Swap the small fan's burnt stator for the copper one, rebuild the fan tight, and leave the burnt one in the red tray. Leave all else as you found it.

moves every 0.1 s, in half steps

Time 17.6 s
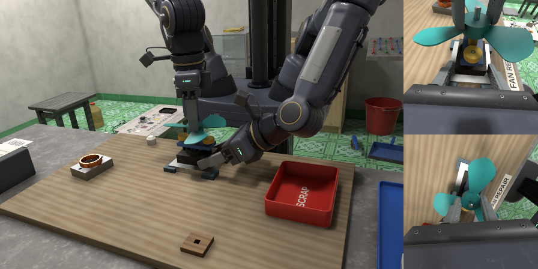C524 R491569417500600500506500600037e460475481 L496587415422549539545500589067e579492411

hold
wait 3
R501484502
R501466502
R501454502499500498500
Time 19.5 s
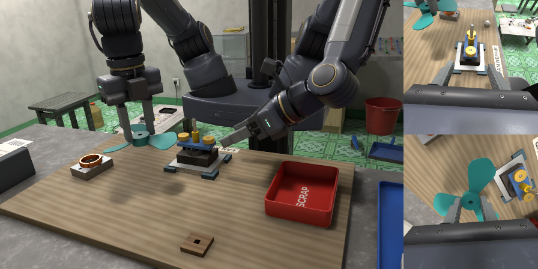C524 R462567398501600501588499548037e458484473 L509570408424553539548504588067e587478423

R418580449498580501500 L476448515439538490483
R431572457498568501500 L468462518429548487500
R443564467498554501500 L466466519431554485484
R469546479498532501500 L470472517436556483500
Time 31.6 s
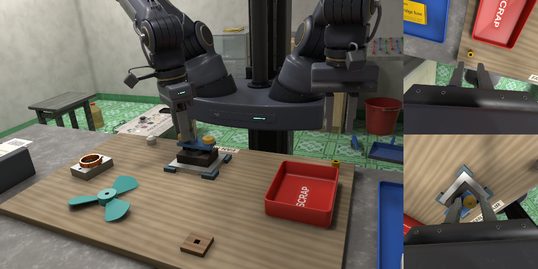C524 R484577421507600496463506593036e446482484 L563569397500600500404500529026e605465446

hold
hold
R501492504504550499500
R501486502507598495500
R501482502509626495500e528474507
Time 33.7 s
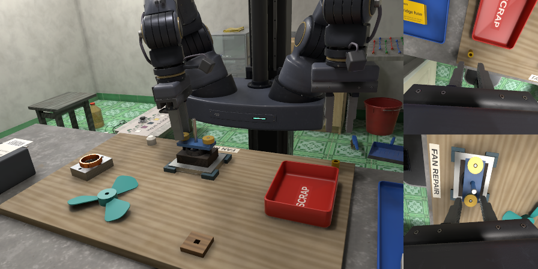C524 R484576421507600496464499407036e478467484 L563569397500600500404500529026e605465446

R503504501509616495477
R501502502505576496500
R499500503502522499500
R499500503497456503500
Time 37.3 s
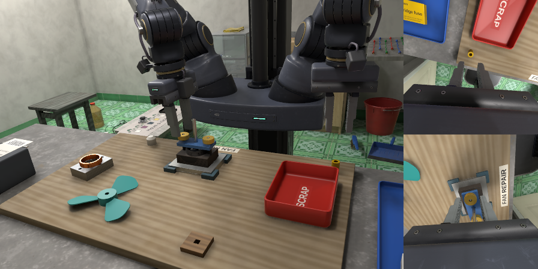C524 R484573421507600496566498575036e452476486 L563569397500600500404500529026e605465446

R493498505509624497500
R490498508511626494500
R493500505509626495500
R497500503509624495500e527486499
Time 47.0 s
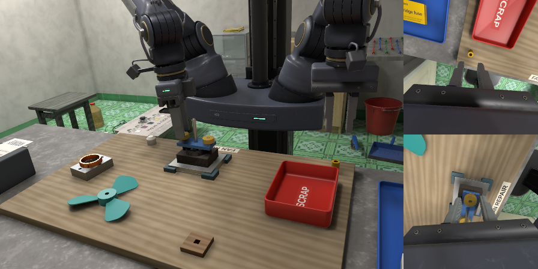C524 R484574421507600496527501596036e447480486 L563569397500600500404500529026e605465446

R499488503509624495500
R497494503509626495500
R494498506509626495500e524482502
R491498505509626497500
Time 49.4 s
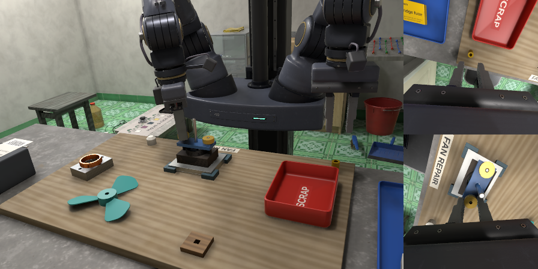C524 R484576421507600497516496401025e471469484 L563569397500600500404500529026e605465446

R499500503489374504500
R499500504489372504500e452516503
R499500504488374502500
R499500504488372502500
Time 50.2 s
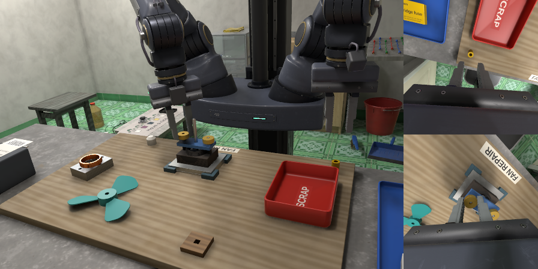C524 R484576421507600496593495537025e455475485 L563569397500600500404500529026e605465446

R499500504491374505500
R499500504491374505500
R499500504491372505500e461530497
R499500504491374505500
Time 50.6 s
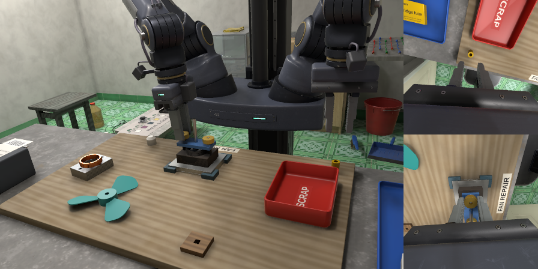C524 R484576421507600497530501595025e448479485 L563569397500600500404500529026e605465446

R499500504491372503500
R499500504491380503511
R499500504492422503500
R499500504494468502500
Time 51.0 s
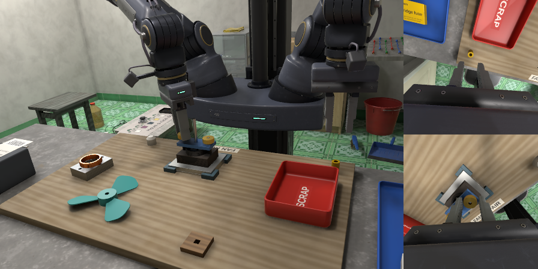C524 R484576422507600498464505593036e443484484 L563569397500600500404500529026e605465446

hold
hold
hold
hold
R501492502504548499500
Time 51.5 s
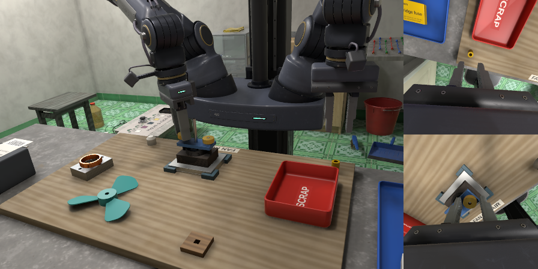C524 R484576421507600496463506593036e443484484 L563569397500600500404500529026e605465446

R501486502507598495500
R500482500509624495500
R499484503509626495500e528474507
R499488503509624497500e527476505
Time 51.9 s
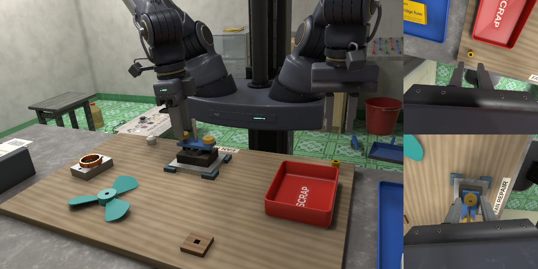C524 R484573421507600497538500593036e448479486 L563569397500600500404500529026e605465446

R495494504509626497500
R493498505509626495500
R492500507509626495500
R494498506509626495500
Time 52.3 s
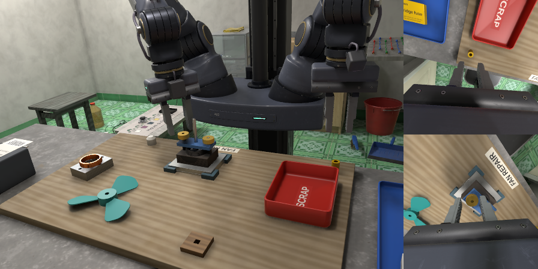C524 R482573422507600496596494528036e454474487 L563569397500600500404500529026e605465446

R497498503509624495500
R501498502509624495500
R501498502509628497500
R501498502509626497500
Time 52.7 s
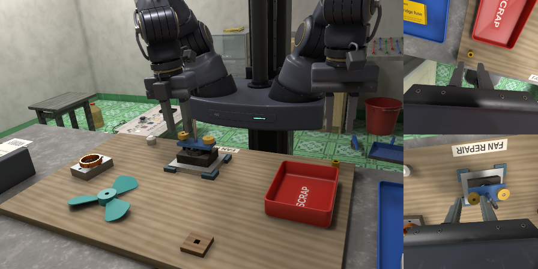C524 R482573422507600497582492443036e462470487 L563569397500600500404500529026e605465446

R501500502509624495500e530490495
R504504501509624495500
R508508499509626495500
R508510497509626495500
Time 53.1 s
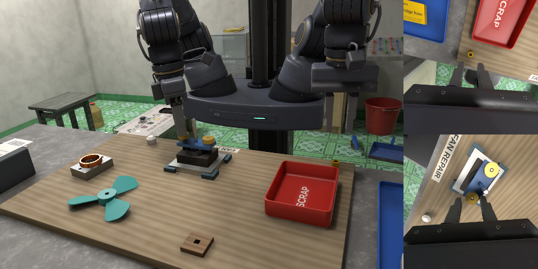C524 R483574422507600497508496400036e469468486 L563569397500600500404500529026e605465446

R504512499509626495500
R502510499509628495500
R501504502508616497477
R501500504506578498500
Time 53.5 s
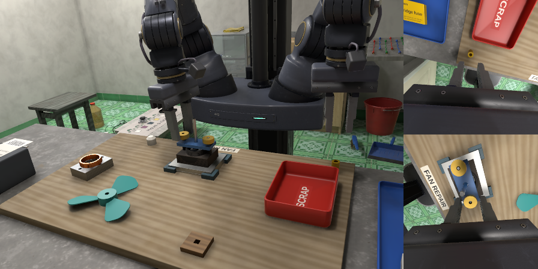C524 R484576421507600496428503430036e479467484 L563569397500600500404500529026e605465446

R501502504502522499500
R499502503496456501500e475506501
R499502503492404503500
R499500503491378505500
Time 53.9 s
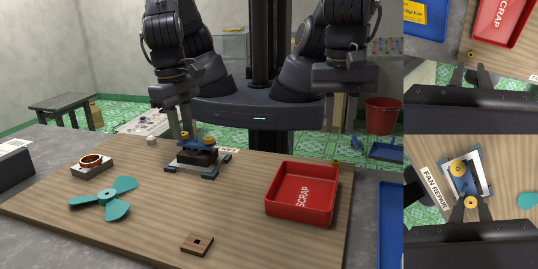C524 R484576421507600496441501419025e476467484 L563569397500600500404500529026e605465446

R499500503491370505500
R499500503491370505500
R501500502489370504500
R501500504487370505500
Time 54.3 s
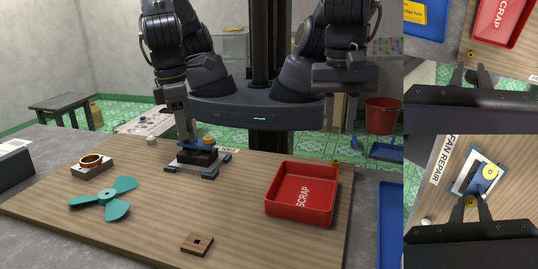C524 R484576421507600498527496404025e468469484 L563569397500600500404500529026e605465446

R501500504487370505500
R501500504489374504500
R499500504491372503500e452520503
R499500504490372502500
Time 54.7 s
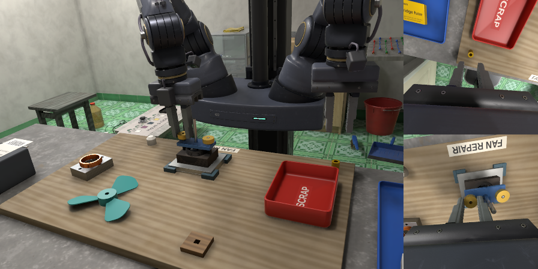C524 R484576421506600497592493461025e461472484 L563569397500600500404500529026e605465446

R499500504490372502500
R499500504491372503500
R499500504491372503500
R499500504494372506500
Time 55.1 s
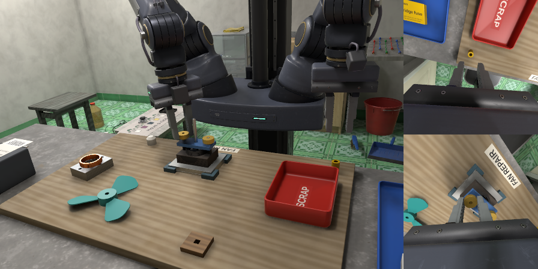C524 R484576421507600496588496548025e453476485 L563569397500600500404500529026e605465446

R498500505496376508500
R498500505497374510500
R499500504497372510500
R499500504499374509500e476530485
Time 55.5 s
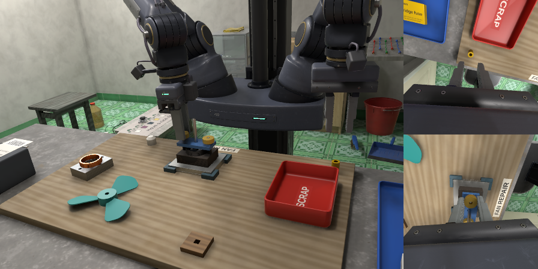C524 R484576421503600498518501598024e448481483 L563569397500600500404500529026e605465446

R499500503501384508500
R499496503502422506500
R499494503
R499494503
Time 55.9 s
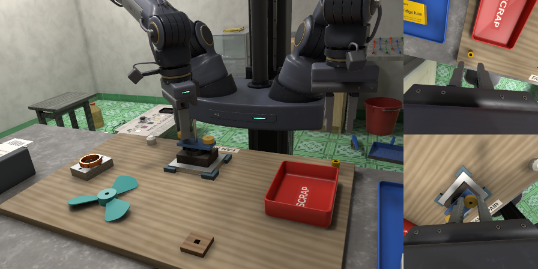C524 R484575421500600500463500593024e445484482 L563569397500600500404500529026e605465446

hold
hold
R499486503 L477498508500494500500
R496474506500498500500 L450496516501486502503
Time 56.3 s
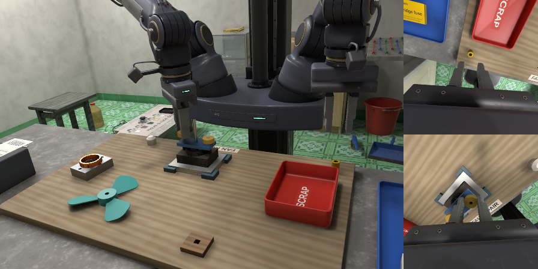C524 R484574421500600500463500593024e445484482 L562569397500600500404500528026e604465446

R485462518500494500500 L415494524503478501500
R470462534500488500500 L393492528503470503505
R443482561500476500500 L379492531501466504500
R420510584500468500500 L378492534501466504500
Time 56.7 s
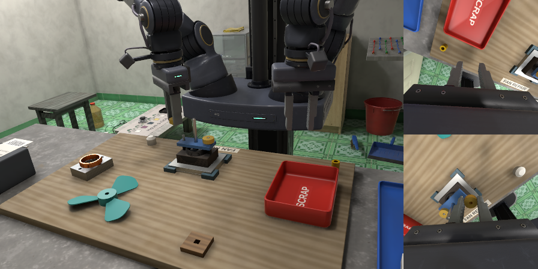C524 R478568428500600500455500589024e442480491 L542568402498600501400498509031e597466439

R408532597499464498500 L381492535503468503500
R408540599500462500500e458496594 L380492533503466503504
R408544599500462500500 L379492531504466505500
R413544593500464500500 L384492532504468505500
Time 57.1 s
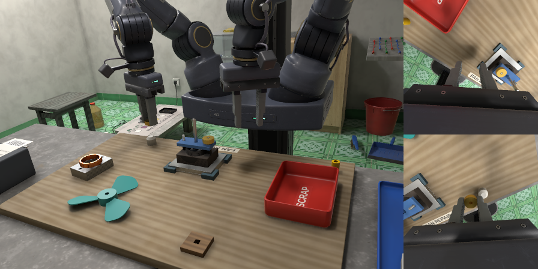C524 R459576447500600500433500574024e434478511 L517567409496600503401496486035e582469433

R424546583500468500500 L398494529503470503500
R437548567501474502500 L415496524501476502500
R466544540501484502500 L446504515501484502500
R487536517 L471510508501492502500
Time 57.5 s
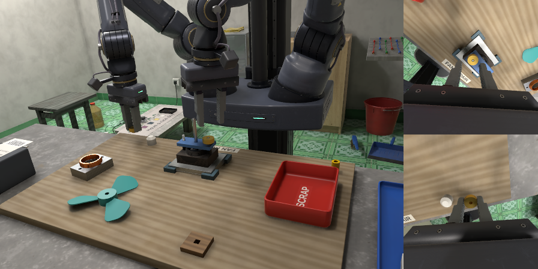C524 R446586461500600500421500561024e431479521 L499566414494600503405495469035e570472431

R501520504 L492510503501496502500
L500504500
hold
hold
hold
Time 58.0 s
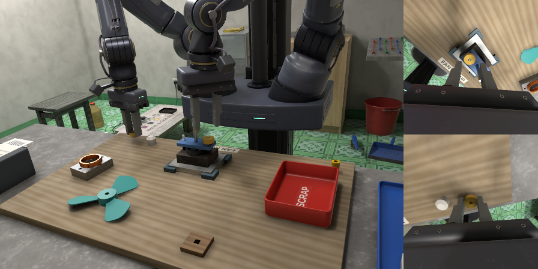C524 R446589461500600500420500560024e430480520 L497568414493600503406495467035e568472430

hold
R502498499 L504498501
hold
L504498501
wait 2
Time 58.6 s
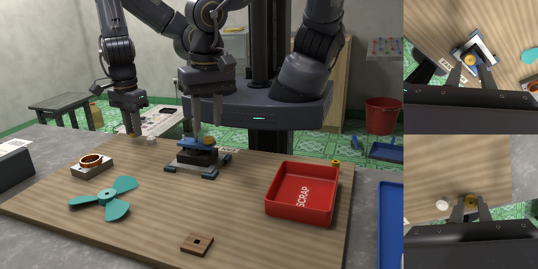C524 R446589461500600500420500561024e430480520 L498568414493600503406495467035e569472430

hold
L503520501
R503500501502500499500 L501540502
R502510499508500497500 L503544501
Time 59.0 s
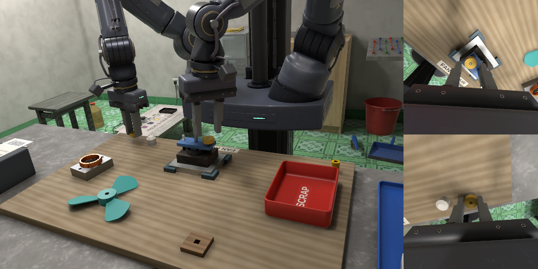C524 R446589461500600501420500561024e429480520 L498573414493600503406495467035e567473429

R503518501511500494500 L501532502
R503516503509500497500 L503518501
R503508501504500499500 L501510502
R503502501
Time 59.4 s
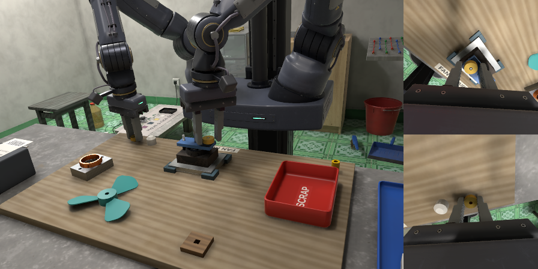C524 R446592461503600506420498561024e427484516 L498577414493600503406495467035e566475427

hold
L503498501
R503500501500500500511 L503498501500500500478
hold
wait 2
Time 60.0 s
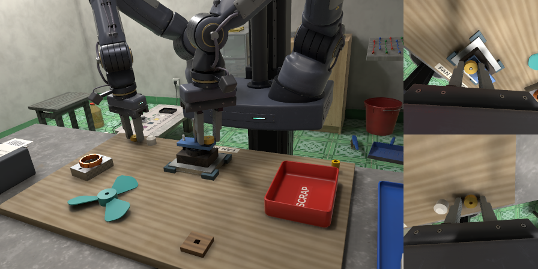C524 R446592461503600506420499561035e427484516 L498577414493600503406495467025e566475427

hold
hold
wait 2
R501484502 L503500501504452499500
R501466502 L503500501508402497500
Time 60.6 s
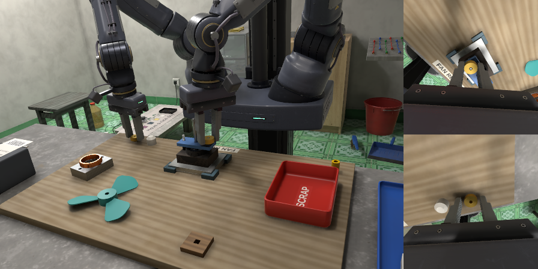C524 R446590461503600506420499560035e427483517 L498577414493600504414496449025e565475428

R501438502 L503500501508376497500
R502418499 L503500501509372495500
R502416499 L503500501509372495500
R503430501 L503498501511374496500
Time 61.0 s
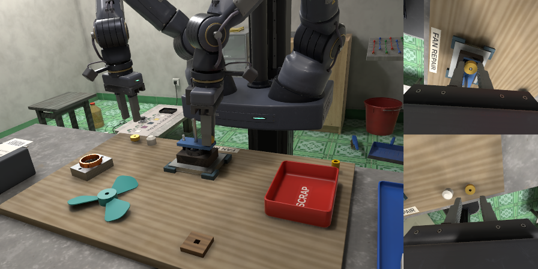C524 R446575461503600506420499561035e433476523 L498577414493600502486501401025e561471434

R503450501 L503498501511374496500
R503468501 L503498501511374496500
R503484501 L503498501511372496500
L503498501512374498500
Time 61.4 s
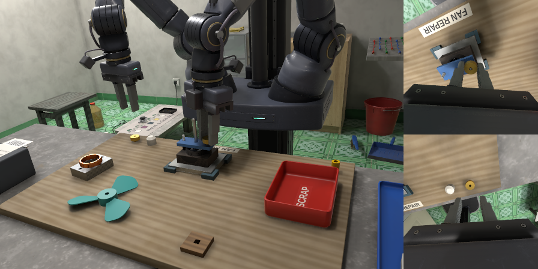C524 R446569461503600506420499561035e437473526 L498577414494600502568506427025e555468441

L503498501512372498500
L503498501512374498500
L503498501510376498500
L503498501510374498500
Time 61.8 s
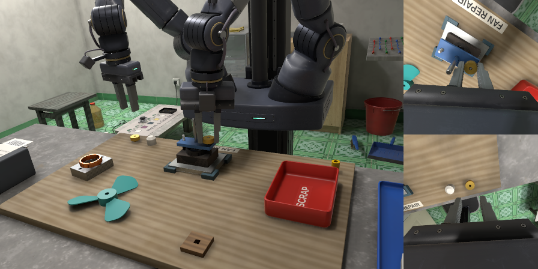C524 R446569461503600506420499561035e437473526 L498577414494600503600506507025e549467447

L503498501508372499500
L503498501508374497500
L503498501509374497500
L503498501509374497500
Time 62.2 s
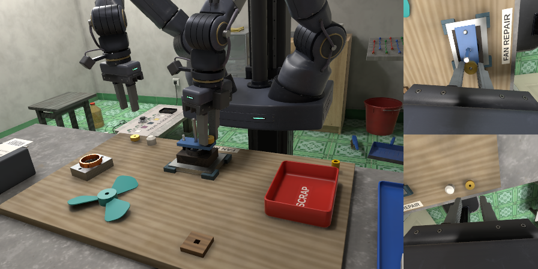C524 R446570461503600506420498561035e437473526 L498577414492600504557501582025e543467455

L503498501509376495500
L503498501509384495511e457512541
L503498501507426495500
L503500501504470499500
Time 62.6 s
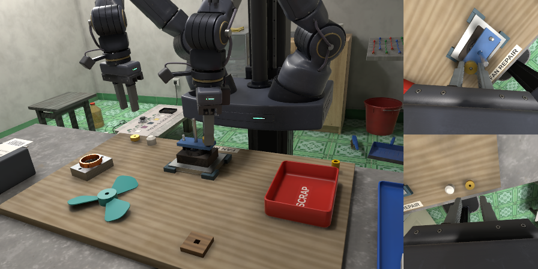C524 R446570461503600506420499561035e437473526 L498577414493600503494497600025e536468462

hold
hold
hold
hold
hold
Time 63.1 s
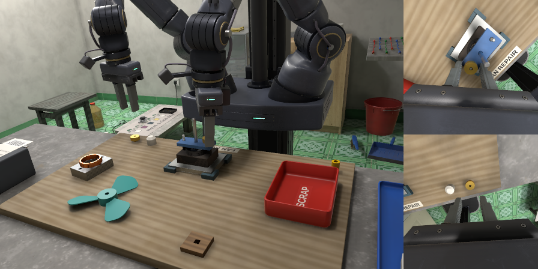C524 R446570461503600506420499561035e437473526 L498577414493600503493496600036e536469462

L503492501496550501500
L503486501492600503500
L504482501491624505500
L504484501491624505500
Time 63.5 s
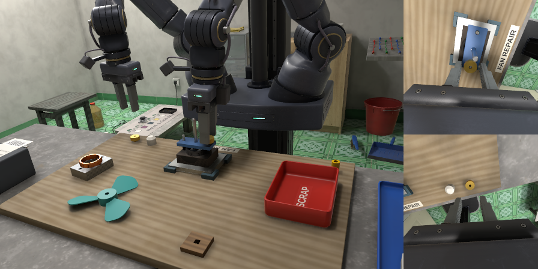C524 R446570461503600506420499561035e437473526 L498575414493600503546500589036e542467458

L508488497491628505500
L509494497491628503500
L509498497491626503500
L506498500491626503500
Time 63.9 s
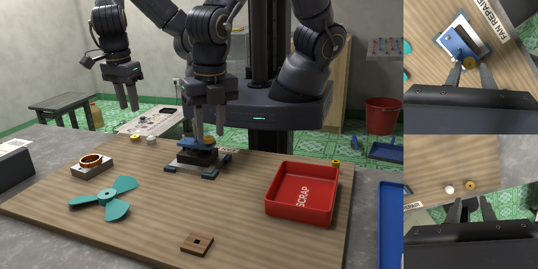C524 R446570461503600506420499561035e437473526 L499574413493600503598506520036e550465451

L504498501491626505500
L504498501493624505500
L503500501492624503500
L501500502491626503500
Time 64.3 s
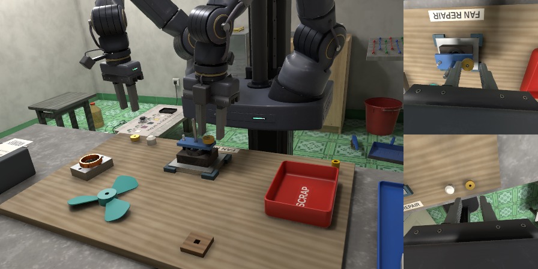C524 R446570461503600506420499561035e437473526 L499574413493600504577507436036e556467443

L497498503491626505500
L497500503491626505500
L495502504491626505500
L496508506491624503500
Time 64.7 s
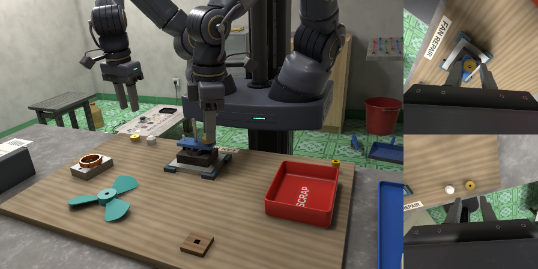C524 R446570461503600506420499561035e437473526 L498574414493600504498503400036e561469437

L497512503491624503500
L501514502491626505500
L503510501491624505500
L503504501491618505477
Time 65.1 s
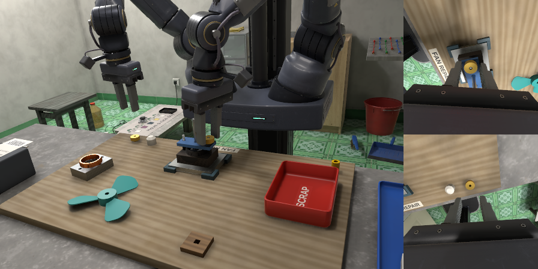C524 R446570461503600506420499561035e437473526 L498576414493600503422497437036e564473430

L501500502494578502500
L503500501498522501500
L501502502504456499500
L503502501508406497500
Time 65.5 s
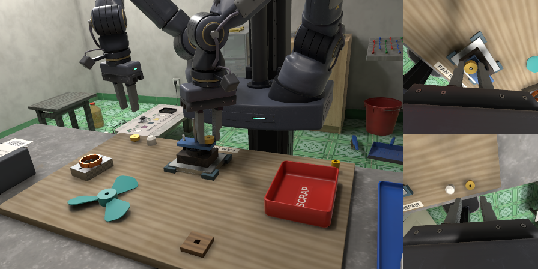C524 R446569461503600506420498561035e437473526 L498576414493600503410495456025e565474428

L503500501509378497500
L503500501509370495500
L503500501509372495500
L503500501509376495500
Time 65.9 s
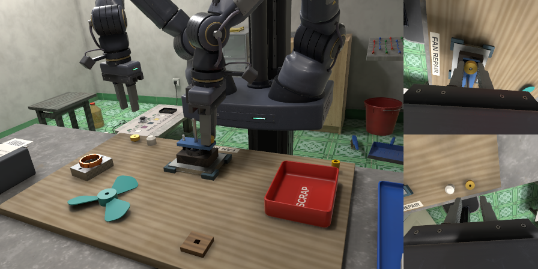C524 R446570461503600506420498561035e437473526 L498577414493600503475501403025e561471435

L503500501511374496500e470486534
L503500501511374496500
L503500501511372496500
L503500501512374498500
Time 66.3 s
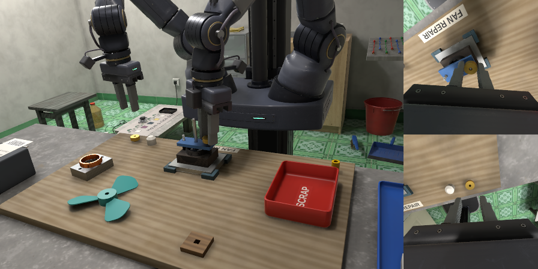C524 R446570461503600506420499561035e437473526 L498577414494600502559505420025e554468442

L503500501512372498500
L503498501512372498500
L503498501510372498500
L503498501508374499500
